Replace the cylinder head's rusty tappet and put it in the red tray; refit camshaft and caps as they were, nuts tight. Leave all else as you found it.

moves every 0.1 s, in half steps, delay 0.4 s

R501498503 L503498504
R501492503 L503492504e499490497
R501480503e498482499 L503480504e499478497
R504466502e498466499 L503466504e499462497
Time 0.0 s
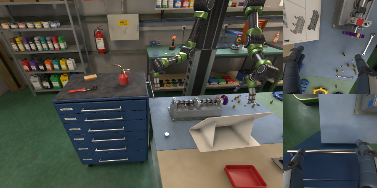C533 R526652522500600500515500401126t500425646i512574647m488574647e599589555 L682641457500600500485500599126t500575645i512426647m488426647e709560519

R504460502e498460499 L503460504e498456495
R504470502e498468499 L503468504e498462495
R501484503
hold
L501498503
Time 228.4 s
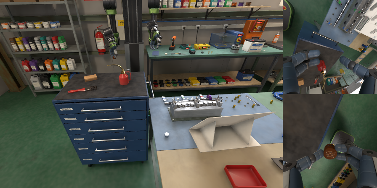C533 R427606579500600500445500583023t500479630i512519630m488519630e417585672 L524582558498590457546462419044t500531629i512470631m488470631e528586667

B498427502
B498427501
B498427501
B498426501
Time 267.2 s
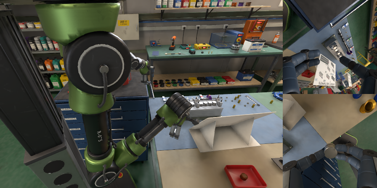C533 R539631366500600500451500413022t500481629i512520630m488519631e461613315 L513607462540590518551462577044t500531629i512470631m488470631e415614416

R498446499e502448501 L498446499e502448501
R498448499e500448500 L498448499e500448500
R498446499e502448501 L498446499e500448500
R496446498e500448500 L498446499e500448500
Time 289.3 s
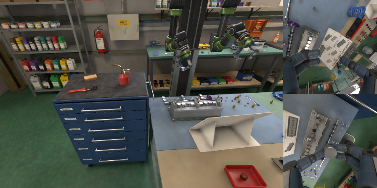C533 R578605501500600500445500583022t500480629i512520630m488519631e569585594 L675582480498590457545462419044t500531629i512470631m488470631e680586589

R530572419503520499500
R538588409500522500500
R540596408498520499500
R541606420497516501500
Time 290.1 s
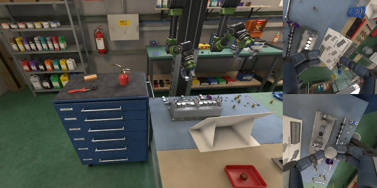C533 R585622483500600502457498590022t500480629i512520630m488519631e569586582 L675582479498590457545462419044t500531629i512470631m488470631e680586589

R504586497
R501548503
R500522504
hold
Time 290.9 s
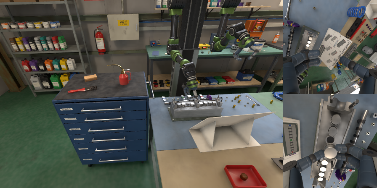C533 R591654472500600500462500593022t500480629i512520630m488519631e570586573 L675582480498590457545462419044t500531629i512470631m488470631e680586589

R501534503500500504500
R502546501500500504500
R504550502502500505500
R502548501500500504500
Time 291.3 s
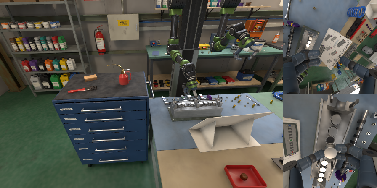C533 R590654473500600500462500593022t500480629i512520630m488519631e570586573 L675582480498590457545462419044t500531629i512470631m488470631e680586589

R502538501
R501530503499500502500
R499520502
R499514502
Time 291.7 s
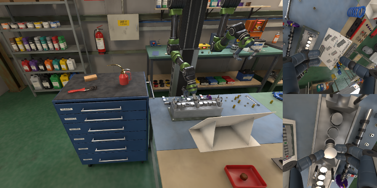C533 R591662472497600501462498593022t500480629i512520630m488519631e570586572 L675582480498590457545462419044t500531629i512470631m488470631e680586589

hold
hold
hold
hold
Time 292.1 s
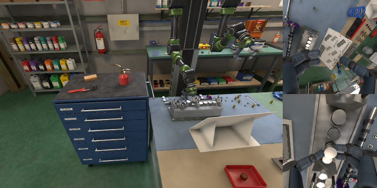C533 R591668472496600500462498593022t500480629i512520630m488519631e571586570 L675582480498590457545462419044t500531629i512470631m488470631e680586589

R501502503
R501506503
R501510503
R499510502
R499510502
R499510502
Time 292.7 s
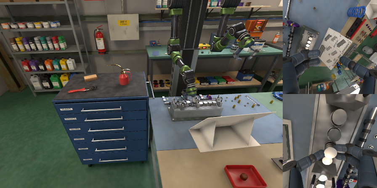C533 R591669472496600500462498593022t500480629i512520630m488519631e571586569 L675582480498590457545462419044t500531629i512470631m488470631e680586589

R499510502
R499512502
hold
R500496500
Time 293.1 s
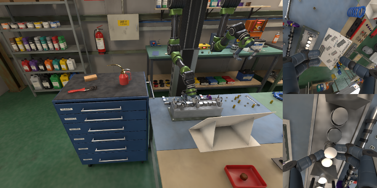C533 R591671473496600500462498593022t500480629i512520630m488519631e571586569 L675582480498590457545462419044t500531629i512470631m488470631e680586589

hold
hold
R499498502
hold
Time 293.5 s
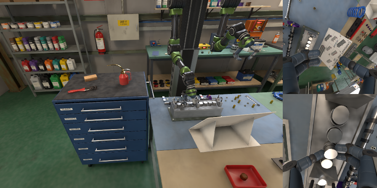C533 R591672473496600500463498593022t500481629i512520630m488519631e571585568 L675582480498590456545462419044t500531629i512470631m488470631e680586589

hold
R499502502
R499504502
R499506502
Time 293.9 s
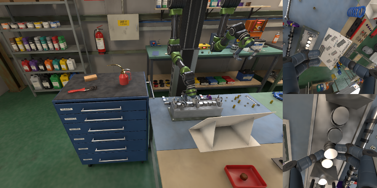C533 R591671472496600500463498593022t500480629i512520630m488519631e571586569 L675582479498590457545462419044t500531629i512470631m488470631e680586589

hold
hold
R499504502
hold
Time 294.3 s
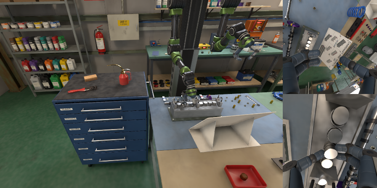C533 R591671473496600500463498593022t500481629i512520630m488519631e571586568 L675582480498590457545462419044t500531629i512470631m488470631e680586589

R499498502
hold
hold
hold
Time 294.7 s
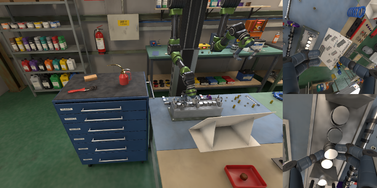C533 R591672473496600500463498593022t500481629i512520630m488519631e571586568 L675582480498590457545462419044t500531629i512470631m488470631e680586589

hold
R500500500t500504498i500497499m500497499
Rt500501500i500499500m500499500
Rt500499500i500501500m500501500
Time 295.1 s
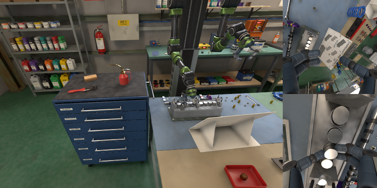C533 R591672473496600500463498593022t500481629i512520630m488519631e571586568 L675582479498590457545462419044t500531629i512470631m488470631e680586589

Rt500498500i500502500m500502500
R499500502t500496500i500503500m500503500
Rt500495500i500504500m500504500
Rt500492500i500508500m500509499
Rt500493500i500506500m500507499
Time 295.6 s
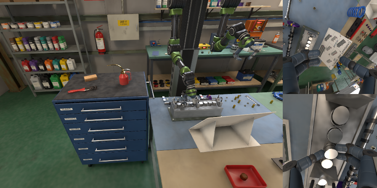C533 R591672472496600500463498593023t500480629i512521631m488520631e571586568 L675582480498590457545462419044t500531629i512470631m488470631e680586589

Rm500504499
Rm500501500
R499496502
R499476502499500497500
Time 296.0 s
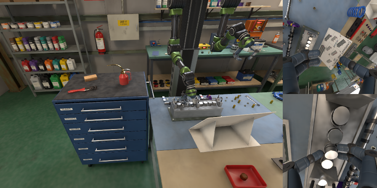C533 R591672472496600500463498593033t500475629i512525631m488525631e571586568 L675582479498590457545462419044t500531629i512470631m488470631e680586589

R498454504498500495500
R498438504498500495500
R495436504498500495500
R498454504
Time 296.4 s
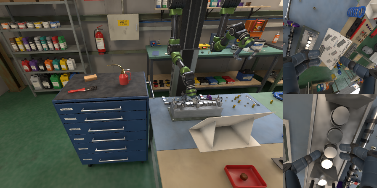C533 R591672472496600500462498593042t500470629i512529631m488529630e571586568 L675582480498590457545462419044t500531629i512470631m488470631e680586589

hold
hold
hold
hold
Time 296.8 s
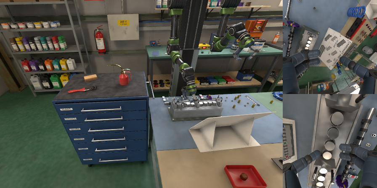C533 R590662473499600499463500593042t500470629i512529631m488529630e570586572 L675582480498590457545462419044t500531629i512470631m488470631e680586589

hold
R499486502 L490514510503502499500
R497474505501502498500t500499500i500501500m500501500 L479534518506506497500
R488464523501504498500 L462564529512510495500
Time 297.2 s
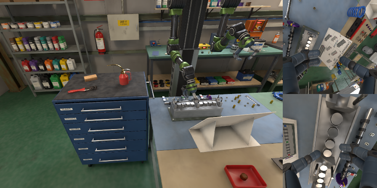C533 R590660473500600499463501593042t500470629i512529631m488529630e570586573 L675582479498590457545462419044t500531629i512470631m488470631e680586589

R476464544502508496500 L448584538514514494500
R462474570500508496500 L438598544517516493500
R452488590500508496500 L436604547519516494500
R448500601501508498500 L436604547520516493500
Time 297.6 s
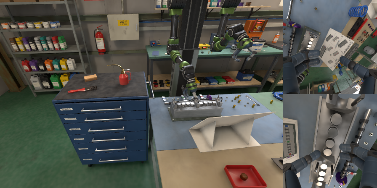C533 R590658473500600499463501593042t500470629i512530631m488529630e570586573 L673585481498591459543464417044t500531629i512470631m488470631e680586590

R445510602501510498500 L437606546520518493500
R444524595501510498500 L437606546520518493500
R446544584502510496500 L438606544519518494500
R452568565502508496500 L438604544519516494500
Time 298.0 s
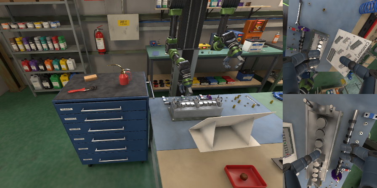C533 R584654485503600500467501595043t500469629i512530631m488530630e568586585 L663602488498595469534471411044t500531629i512470631m488470631e683585597

R457588547501506498500 L436604543519516494500
R462600529501506498500 L435604545522516493500
R465602522 L436604543520518493500
R472588514498504499500 L439606542519518494500
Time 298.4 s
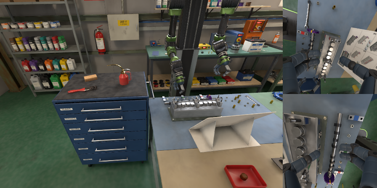C533 R576657499504600500472501596044t500469629i512530631m488530630e569584601 L653618495500598479525479405044t500531629i512470631m488470631e686585600

R481566510498504499500 L444610540519516494500
R489538508 L452616534515512497500
L464620528511508497500
L479626518
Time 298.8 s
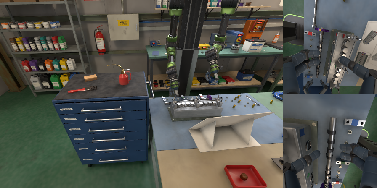C533 R568676506506600501476501597044t500469629i512530631m488530630e572584601 L641639504504600491513491401044t500531629i512470631m488470631e687585597

L490624510
L497604505501502503500
L501578503
L501544503
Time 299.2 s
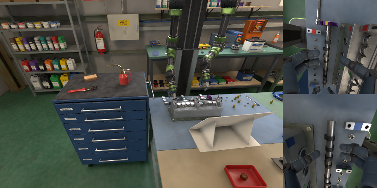C533 R566682507507600500478502597044t500469629i512530631m488530630e572584598 L633657509507600499506499400044t500531629i512470631m488470631e684586591

hold
hold
hold
hold
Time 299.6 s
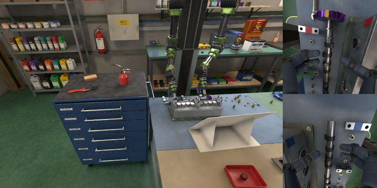C533 R566682507507600500478502597044t500469629i512530631m488530630e572584598 L632677510506600501505500400044t500531629i512470631m488470631e680586587

R500508500497500501500 L499508502498500499500
R499518502496500500500 L501520503494500499500
R501536503491498500500 L499536506491500500500
R498546504487498500500 L498546508487498500500
R499548506488500501500 L498550508488498501500
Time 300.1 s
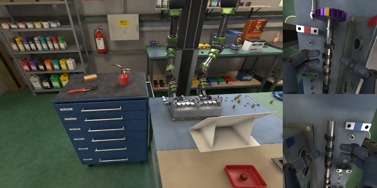C533 R566682507506600500478502597044t500469629i512530631m488530630e572584598 L632679510506600500505500400044t500531629i512470631m488470631e680586586

R497542505490500502500 L499546506490498502500
R500536504 L500538504495500502500
R499530502497500501500 L501530503
R502522501 L502522501
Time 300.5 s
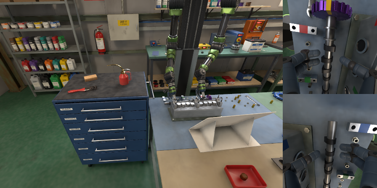C533 R566689507507600495477507597044t500469629i512530631m488530630e572585597 L632685511507600495506495400044t500531629i512470631m488470631e679586585

R502516501 L502516501
L502510501
hold
hold
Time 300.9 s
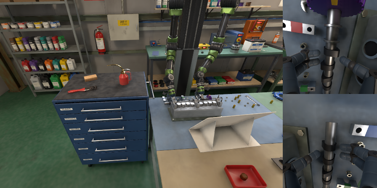C533 R565695507506599492477510597044t500469629i512530631m488530630e572585594 L632692511506599492506491401044t500531629i512470631m488470631e676586583

Rt500504500i500496500m500496500 Lt500496500i500504500m500504500
Rt500512500i500488500m500488500 Lt500488500i500512500m500512500
Ri500488500m500488500 Li500512500m500512500
Rm500492500 Lt500488500i500512500m500512500
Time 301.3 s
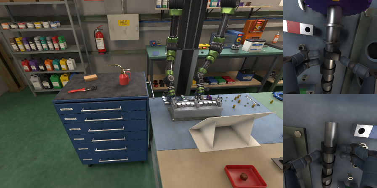C533 R566697507506599492477510597044t500469629i512530631m488530630e571585592 L632693511506599492506492401044t500531629i512470631m488470631e675586582

Rt500505497i500496498m500496498 Lt500497499i500502499m500502499
Rt500514491i500489494m500491495 Lt500491494i500507496m500507496
Rt500522483i500482489m500485491 Lt500483487i500514491m500513492
Rt500522483i500481489m500486492 Lt500479483i500518489m500517489
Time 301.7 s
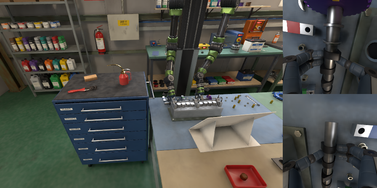C533 R566697507506599492477510597025t500478630i512522631m488520631e571585592 L632693511506599492506492401025t500521629i512480631m488479631e675586582

Rt500522484i500478488m500486493 Lt500481485m500517490
Rt500521486 Lt500480486i500520489m500519490
Lt500481488
Rt500521487
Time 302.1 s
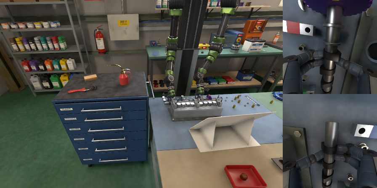C533 R566697507506599492477509597019t500482627i512521630m488515628e571586592 L632694511506599492506492401019t500517627i512481630m488481630e675586582

R499496502
hold
hold
R501492503 L499488502
R501484503 L501480503
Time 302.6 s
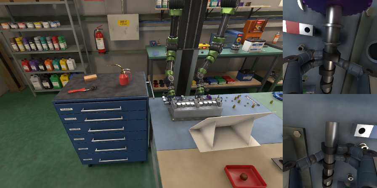C533 R566697507506599492477509597019t500482627i512521630m488515628e571585592 L632694511506599492506491401018t500516626i512481630m488481630e675586581

R501460503502498501500 L501458503502500501500
R501432503505498503500 L502434501505500503500
R500408504509500505500 L500404500510500503500
R502392505511500506500 L501392503512500504500
R500386504512500504500 L499388502512500504500
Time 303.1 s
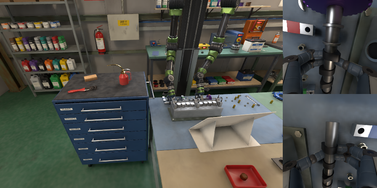C533 R566696507506599492478509597019t500482627i512521631m488515628e572585593 L632693511506599492506492401018t500516626i512481630m488481630e675586582

R501386503512500504500 L499392502513500505500
R500388500513500505500 L499394497513500505500t500482488m500519489
R502390496513498505500 L501396494513502505500
R506396480513498505500 L505400478513502505500
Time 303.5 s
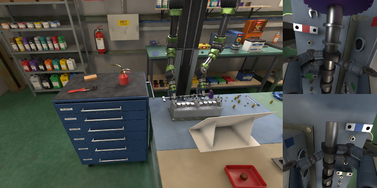C533 R566681508504600497478504597019t500482627i512521631m488515628e573584600 L632678511504600497506497400018t500516627i512482630m488481630e681586587

R513406464513498505500 L513410459512500504500
R520428438t500520487i500477487m500485492 L519430435510500503500
R523452419 L522452417
R527476408 L526472405502500501500
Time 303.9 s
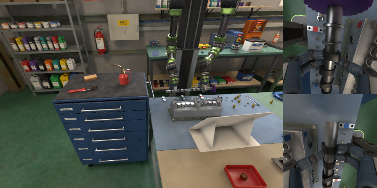C533 R566664507502600503478497597019t500482627i512521631m488515628e573583605 L632664511502600504506503400018t500516627i512482630m488481630e684586591

R529490404 L528486401
R530496402 L530492402
R530500407 L528496406
R525510420 L525506420
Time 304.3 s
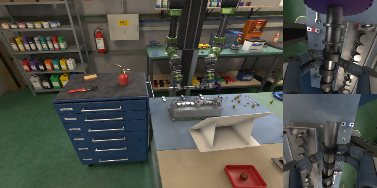C533 R569651496500600509478491597019t500482627i512521631m488515628e570585596 L635651500500600510505510401018t500516627i512482630m488481630e680586586

R519524440 L519520440t500482489
R512536465t500520488m500486492 L510532464
R507540488 L505536487
R502536501 L501532498
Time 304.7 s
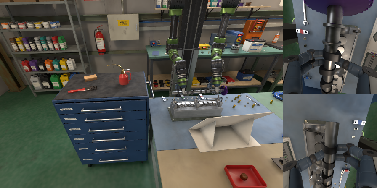C533 R573651479500600510478490597019t500482627i512521631m488515628e569586579 L640652482499599510505510401018t500516627i512482630m488481630e674586575

R502526505 L500522504
R500512504 L499508502i500518489m500517490
R501502503t500520488i500479488m500488493
R501498503 Lt500483489i500517490
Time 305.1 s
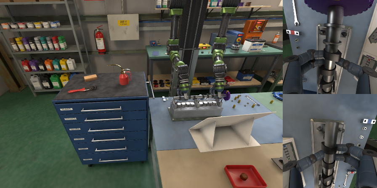C533 R575658472500599510478490597019t500481628i512521630m488514628e569586570 L642659476499599510505510401018t500517628i512482630m488482630e672584567

hold
hold
Rt500519489
hold
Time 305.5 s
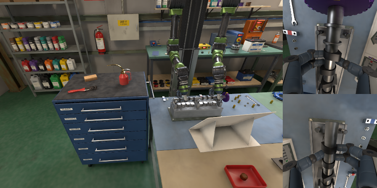C533 R575661473500600510478491597019t500481628i512521630m488514628e569586569 L641662476499600510505510401018t500517628i512482630m488482630e672584567

Ri500480488m500488494 Lm500516491
R501496503499498502500 L500496504
R503500504 L502500505499498502500
R503502504 L502504505
R503504504499498502500 L500504504
R501506503 L501504503
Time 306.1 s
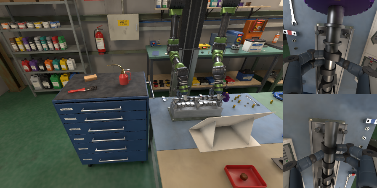C533 R575661473500600509478491597019t500481628i512521630m488514628e569586570 L641662476499600510505510401018t500517628i512482630m488482630e672584567

R501506503 L499504502
R501508503 L499504502
R501508503 L499502502
R501508503 L501504503
